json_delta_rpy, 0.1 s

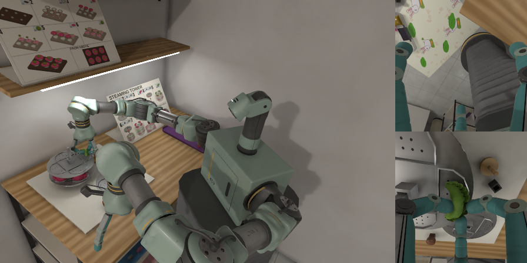R 499 -508 941, -2 4 -100, -100 -9 2, 19, tips 0 -19 132, 14 8 133, -14 8 133. L 450 50 1105, 0 0 -100, 0 -100 0, 142, tips 0 82 147, 71 -41 147, -71 -41 147. Base. Camera 522 495 1721, -43 -72 -55, -89 43 13

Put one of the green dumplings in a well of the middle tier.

{"right": {"position": {"x": 0.3, "y": -0.2, "z": -2.8}}}
